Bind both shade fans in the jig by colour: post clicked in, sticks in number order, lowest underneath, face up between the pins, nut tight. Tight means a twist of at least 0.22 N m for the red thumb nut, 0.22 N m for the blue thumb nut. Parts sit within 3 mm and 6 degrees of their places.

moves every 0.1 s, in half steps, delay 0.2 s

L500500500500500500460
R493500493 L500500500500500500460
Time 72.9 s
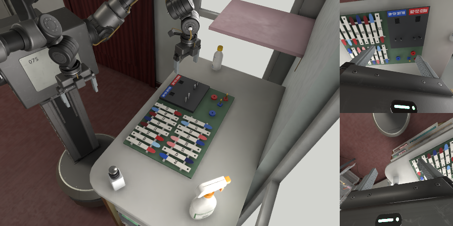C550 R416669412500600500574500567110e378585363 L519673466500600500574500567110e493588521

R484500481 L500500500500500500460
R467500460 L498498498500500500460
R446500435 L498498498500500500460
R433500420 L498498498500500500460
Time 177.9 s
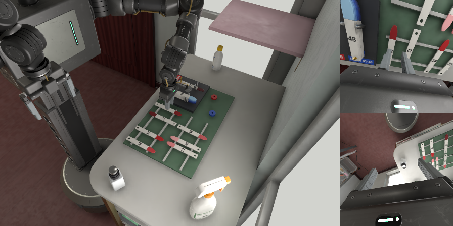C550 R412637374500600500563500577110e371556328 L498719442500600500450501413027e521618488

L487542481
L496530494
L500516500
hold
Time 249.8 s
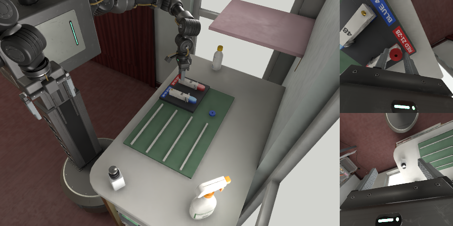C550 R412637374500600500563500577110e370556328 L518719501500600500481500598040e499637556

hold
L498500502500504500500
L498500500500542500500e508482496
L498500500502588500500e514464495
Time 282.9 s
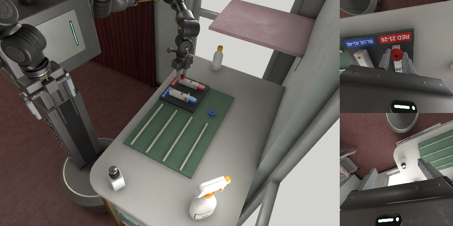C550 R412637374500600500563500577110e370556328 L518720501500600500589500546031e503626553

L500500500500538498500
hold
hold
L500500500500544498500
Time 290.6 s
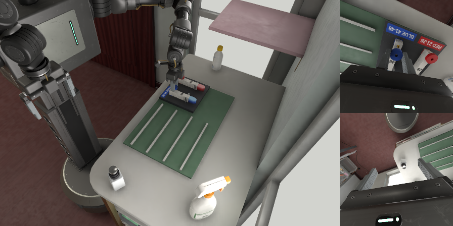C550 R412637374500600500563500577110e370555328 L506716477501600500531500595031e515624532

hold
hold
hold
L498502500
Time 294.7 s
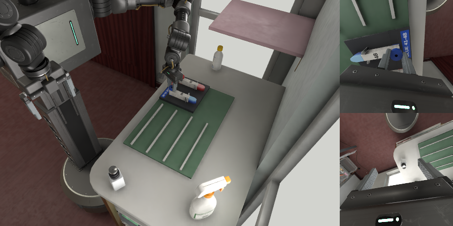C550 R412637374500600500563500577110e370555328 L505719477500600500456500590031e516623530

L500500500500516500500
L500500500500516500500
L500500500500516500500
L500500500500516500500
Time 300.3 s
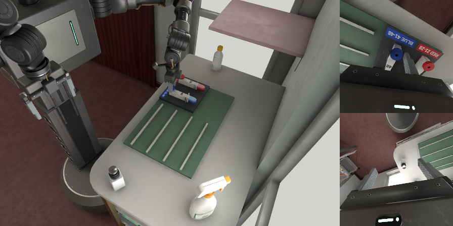C550 R412637374500600500563500577110e370556328 L505719477500600500526500596040e516621529

L498500500500500500460
hold
hold
hold
hold
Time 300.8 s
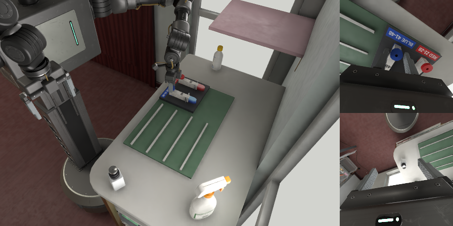C550 R412637374500600500563500577110e370556328 L504719477500600500525500597034e516621529

hold
L500500500500508500500
L500500500500548500500
L500500500500592500500
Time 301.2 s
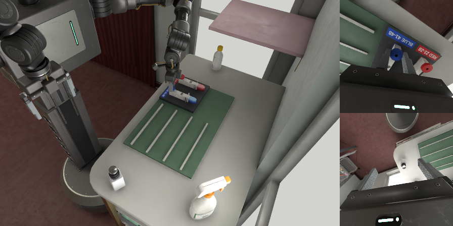C550 R412637374500600500563500577110e370556328 L505719477500600500528500596032e516621529

L500500500500612500500
L500500498500616500500e502492494
L500500498500618500500
L500500498500616500500
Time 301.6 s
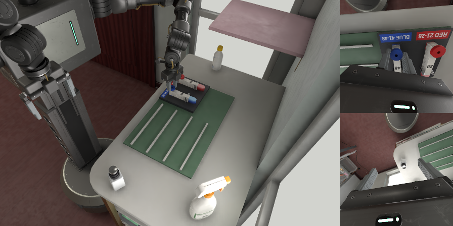C550 R412637374500600500563500577110e370556328 L505719478500600500586500551032e516621530

L500500498500616500500
L498500498500616500500
L498500498500616500500e502496498
L498500498500616500500
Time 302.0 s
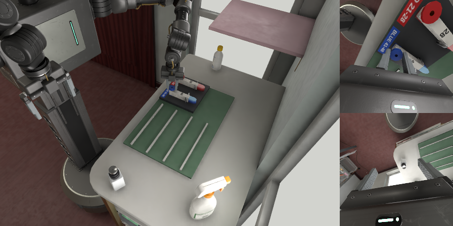C550 R412637374500600500563500577110e370556328 L505719478500600500595500468032e516621530

L498500498500618498500
L498500498500618498500e502494496
L498500498500618500500
L498500498500616498500
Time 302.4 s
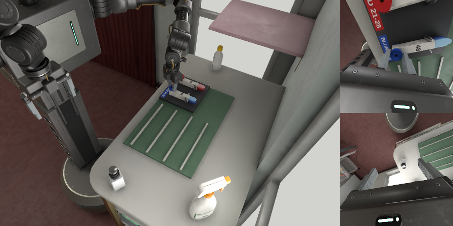C550 R413637374500600500563500577110e370556328 L505719478500600500537500407032e517620529

L498500500500616498500
L498500500500618500500e502492496
L498500500500616500500
L498500500500616500500
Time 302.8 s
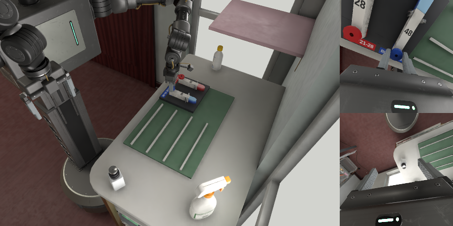C550 R412637374500600500563500577110e370556328 L505719477500600500454500411032e517619528

L498500500500618500500
L498500500500616500500
L498500500500616500500e502494500
L498500500500616500500
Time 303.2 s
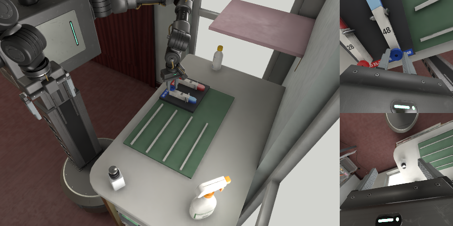C550 R412637374500600500563500577110e370556328 L505719477500600501403500477032e517619528

L498500500500618500500
L500500500500618500500e502494502
L500500500500618500500
L500500500500610500500
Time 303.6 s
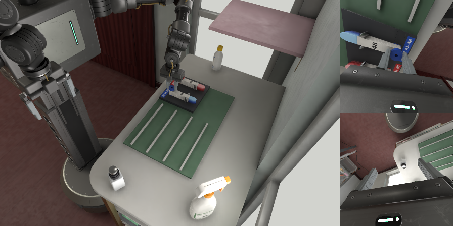C550 R412637374500600500563500577110e371556328 L505719477500600500420500559032e517618527

L500500500500582500500
L500500500500554500500
L500500500500540500500e502494500
L500500500500536500500
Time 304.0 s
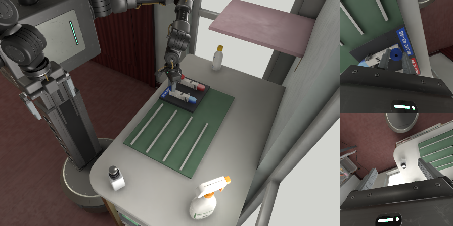C550 R412637374500600500563500577110e370556328 L505719477500600500470500595032e517618527

L500500500500534500500
L500500498500534500500e505480486
Re502500500 L500500500500528500500e507462476
hold
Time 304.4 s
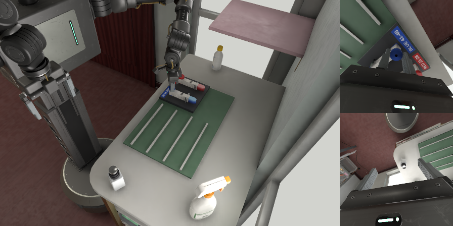C550 R412637374500600500563500577110e371555328 L504719477500600500496500600032e518616526

hold
hold
hold
L500500500500500500510
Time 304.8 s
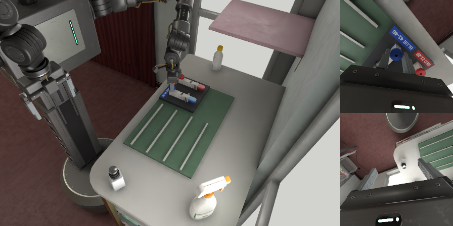C550 R412637374500600500563500577110e371556328 L505719477500600500502500600032e518612524

L500500500500500500508
hold
hold
L500500500500474500500e498510506
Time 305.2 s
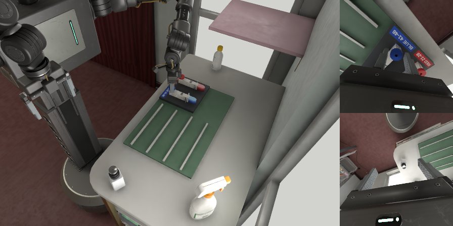C550 R412637374500600500563500577110e371556328 L505719477500600500502500600040e518613524

L498500500500428500500e497528520
L498500500500396500500
L500500500500386500500
L500500500500384500500
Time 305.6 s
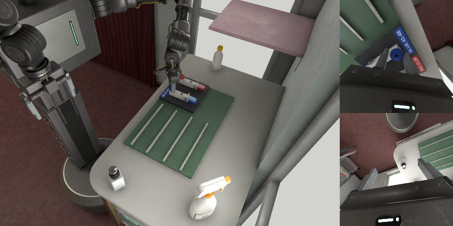C550 R412637374500600500563500577110e370556328 L504719477500600500458500591040e518616526

L500500500500382500500
L500500500500384500500e500502506
L500498500498384498500
L500498500500384498500
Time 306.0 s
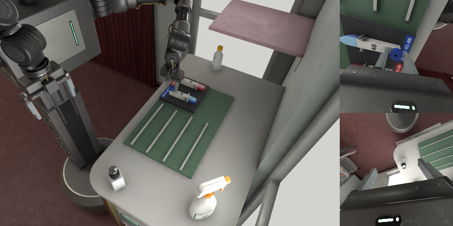C550 R412637374500600500563500577110e371556328 L504719477500600500404499527040e517618527

L498500500500384500500e502498498
L500500498500384500500
L500500498500384500500
L500500500500384500500
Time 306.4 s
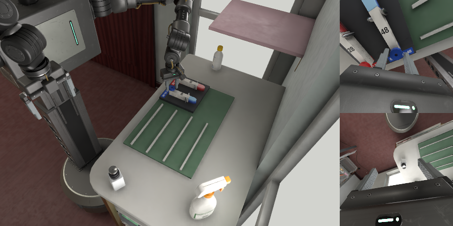C550 R412637374500600500563500577110e371556328 L504719477500600500417500445040e517618527

L500500502498382500500e498500506
L500500502498384500500
L500500500500386500500
L498500500500386500500
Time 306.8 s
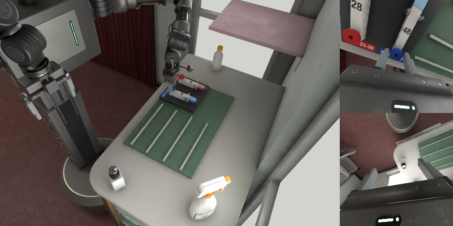C550 R412637374500600500563500577110e370556328 L505719477500600500488500401040e517619528

L500500498500384500500e500504498
L500500500500382500500
L500500500500382500500
L498500500500384500500e502498502
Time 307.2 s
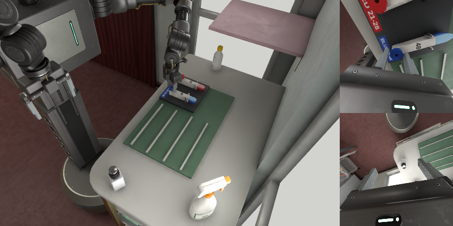C550 R412637374500600500563500577110e370556328 L505719477500600500567500426040e517620528

L500500500498384500500
L500498500498384500500
L500500500500384502500
L500500500500384502500e500502498
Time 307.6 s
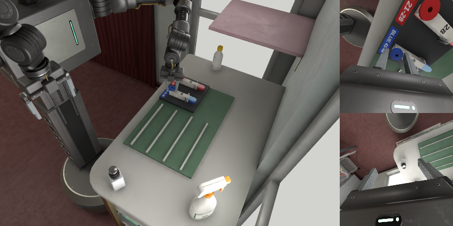C550 R412637374500600500563500577110e371556328 L504719477500600500600500503040e516621529

L500500500500384500500
L500498500500384500500
L498500500500384500500e500502498
L500500500500408500500
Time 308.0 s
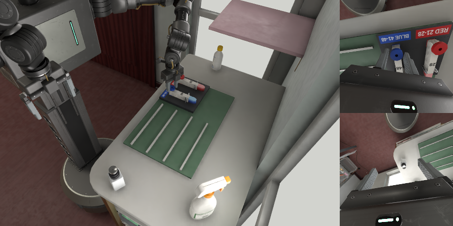C550 R412637374500600500563500577110e371556328 L505719477500600500563500578040e516621529

L500500500498454500500
hold
L500500500500500500500
hold
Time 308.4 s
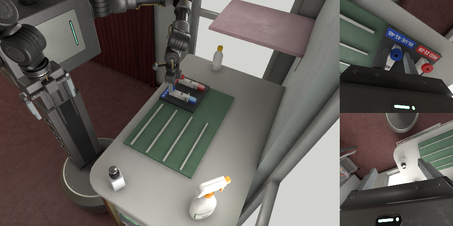C550 R412637374500600500563500577110e371556328 L504719478500600500526500597040e516622530

hold
L500498500500500500460
hold
hold
hold
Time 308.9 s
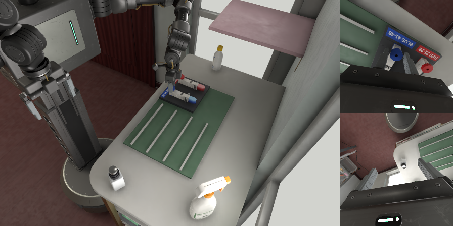C550 R412637374500600500563500577110e371556328 L505719477500600500526500597032e516621530

L500500500500526500500
L500500500500572500500
L500500500500604500500e502492496
L500500500500614500500
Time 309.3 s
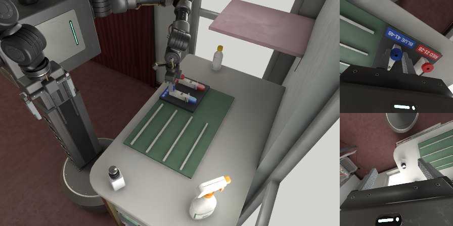C550 R412637374500600500563500577110e371556328 L505719478500600500540500592031e516622530

L498500500500616500500
L498500498500616498500
L498500498500616500500e502496498
L498500498500616500500
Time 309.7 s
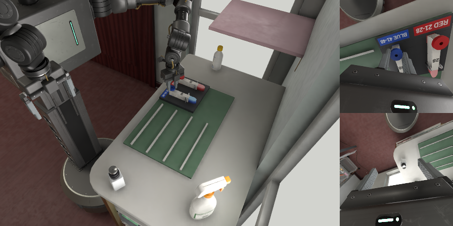C550 R412637374500600500563500577110e371556328 L505719478500600500595500531031e516621529

L498500498500618498500
L498500498500616500500e502494496
L498500498500614500500
L498500500500616498500
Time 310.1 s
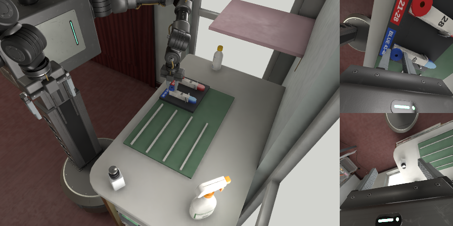C550 R412637374500600500563500577110e371556328 L505719478500600500586500448031e517620529

L498500500500618500500
L498500500500618500500e500498496
L498500500500616498500
L498500500500616500500e502492496
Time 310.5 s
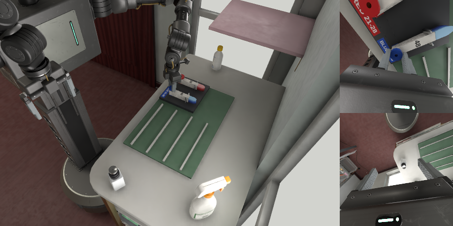C550 R412637374500600500563500577110e370556328 L505719477500600500517500401031e517619528

L498500500500616500500
L498500500500616500500
L498500500500618500500
L498500500500616500500e502496502
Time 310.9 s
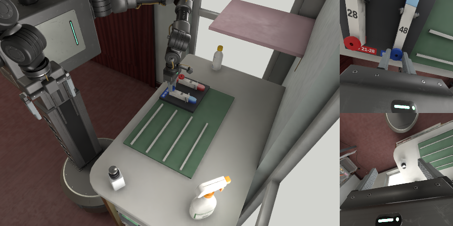C550 R412637374500600500563500577110e371556328 L505719477500600500436500423031e517619528

L498500500500618500500
L498502500500616500500e502494498
L498502500500618500500
L498502500500618500500
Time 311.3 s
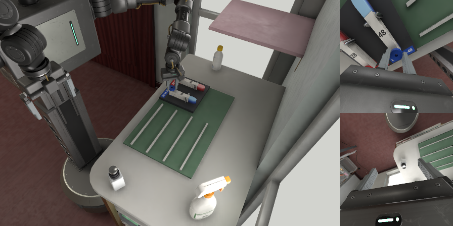C550 R412637374500600500563500577110e370556328 L505719477500600500400500498031e517618527

L498502500500616500500
L498502500500616500500e502494498
L498502500500598500500
L500502500500568500500
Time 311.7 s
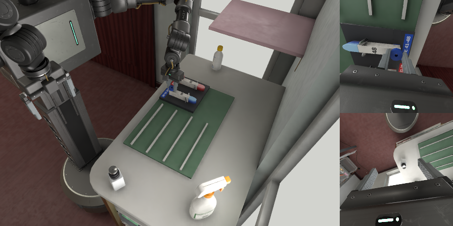C550 R412637374500600500563500577110e371556328 L505719477500600500434500575031e517617527

L500502500500546500500
L500502500500538500500
L500502500500536500500
L498502500500536500500e504488492
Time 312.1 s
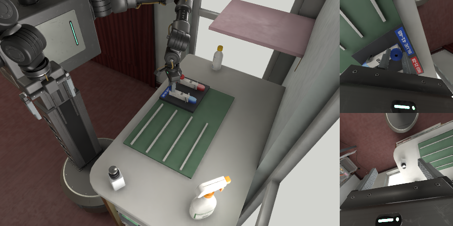C550 R412637374500600500563500577110e370556328 L504719477500600500477500597031e517617527

L498502500500532500500e507464474
L500500500500518500500
hold
hold
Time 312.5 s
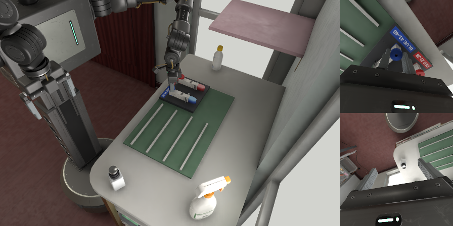C550 R412637374500600500563500577110e370556328 L504719477500600500501500600031e518612524

hold
L500500500500500500510
L500500500500500500509
hold
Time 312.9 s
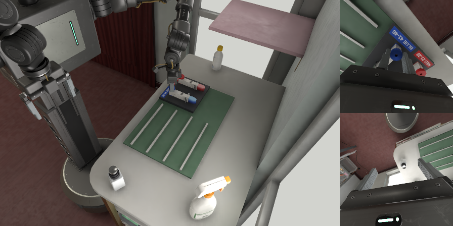C550 R412637374500600500563500577110e370556328 L505719477500600500502500600031e518612524

hold
L500500500500484500500
L498500498500442500500e495530518
L500500500500404500500e491546530
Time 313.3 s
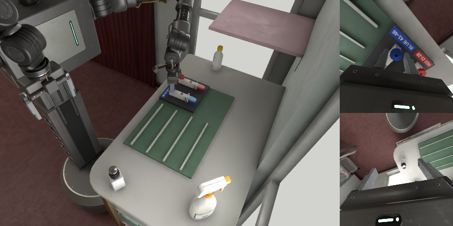C550 R412637374500600500563500577110e370556328 L505719477500600500501500600040e518612524

L500502504500388500500
L500500502500384500500
L500498498500382500500
L500500498500384500500
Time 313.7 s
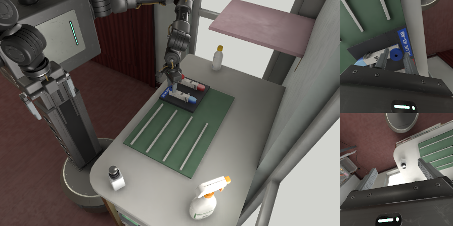C550 R412637374500600500563500577110e370556328 L504720478500600500437500577040e517619528

L500500498500384500500e500502498
L500500500500382500500
L500500500500384500500
L498500502500382500500e500500504
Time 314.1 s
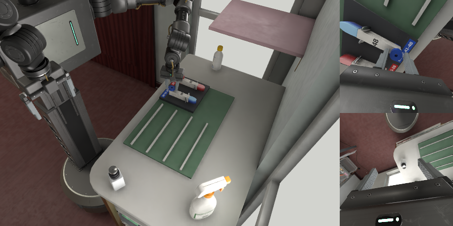C550 R412637374500600500563500577110e370556328 L505719477500600500400500502040e517620528

L500500500500384500500
L500498498500384500500
L498500500500384500500e500500502
L500500500500384500500
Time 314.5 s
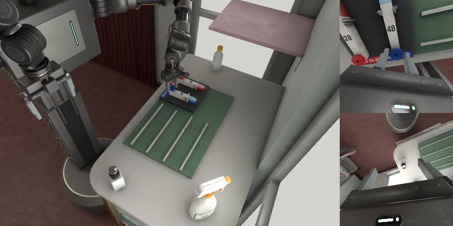C550 R412637374500600500563500577110e370556328 L505719477500600500434500425040e517621529

L500500500500384500500
L500500502500386500500
L500498502500384500500e498502500
L500498500500382500500
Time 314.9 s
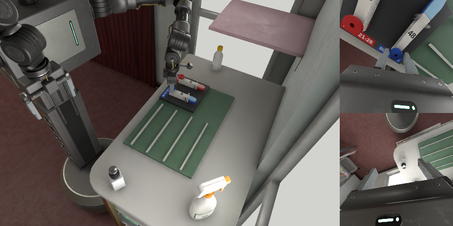C550 R412637374500600500563500577110e370556328 L504719477500600500513500401040e516621529

L500500498500382500500
L500500500500384500500e500500496
L500500500500386500500
L500500500500382500500
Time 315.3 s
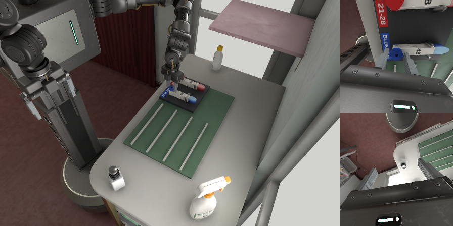C550 R412637374500600500563500577110e371556328 L504719477500600500584500446040e516622529

L500500500500384500500
L500498500500384500500e500502500
L498500500500384500500
L498500498498384500500e500498502
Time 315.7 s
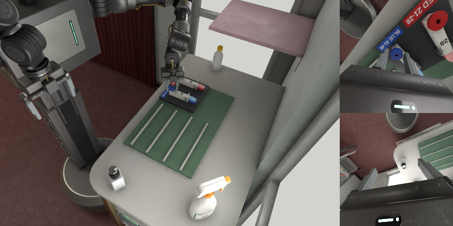C550 R412637374500600500563500577110e371556328 L505719477500600500596500529040e516622530

L500500500498384500500
L500498500500398500500
L500500500500440500500
L500500500
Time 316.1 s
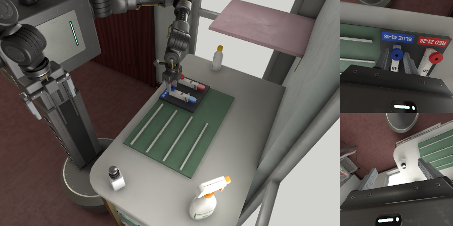C550 R412637374500600500563500577110e370556328 L505719477500600500542500591040e516623530

hold
hold
L498500500500500500460
hold
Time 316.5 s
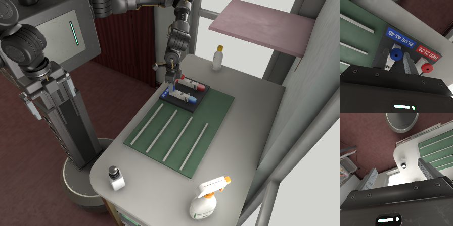C550 R412637374500600500563500577110e370556328 L505719477500600500526500597040e516623530

hold
hold
L500500498500514500500
L500500498500558500500
